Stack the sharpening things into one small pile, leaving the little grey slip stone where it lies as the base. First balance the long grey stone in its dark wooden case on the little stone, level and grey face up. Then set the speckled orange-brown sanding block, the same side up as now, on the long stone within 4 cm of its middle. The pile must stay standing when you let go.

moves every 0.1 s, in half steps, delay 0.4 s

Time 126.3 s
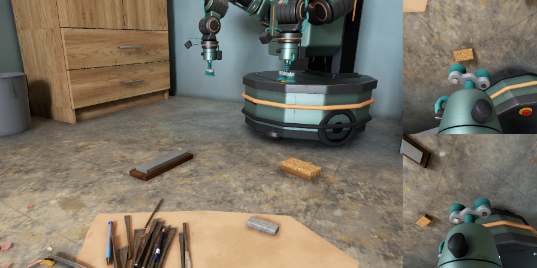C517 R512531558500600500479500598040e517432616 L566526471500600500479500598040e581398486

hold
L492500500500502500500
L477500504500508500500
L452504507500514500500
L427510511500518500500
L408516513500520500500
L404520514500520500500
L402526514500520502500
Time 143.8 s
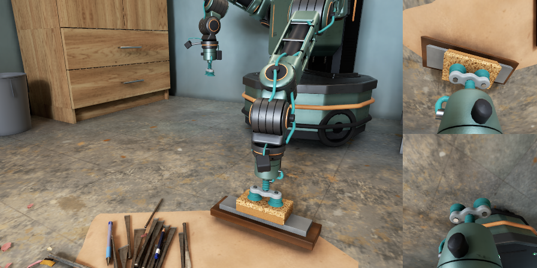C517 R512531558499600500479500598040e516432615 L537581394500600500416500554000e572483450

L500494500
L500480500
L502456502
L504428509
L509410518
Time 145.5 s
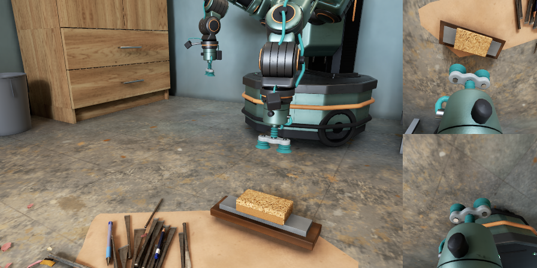C517 R512531558499600500479499598040e517432615 L542554402500600500416500554040e578447449

hold
hold
hold
hold
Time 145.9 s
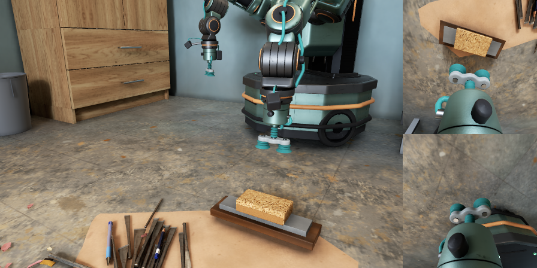C517 R512531558499600500479499598040e517432615 L542554402500600500416500554040e578447449

hold
hold
hold
hold
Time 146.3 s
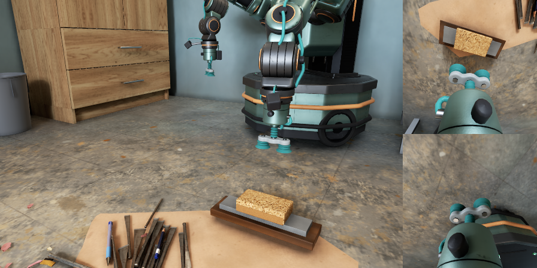C517 R512531558499600500479499598040e517432615 L542554402500600500416500554040e578448449

done
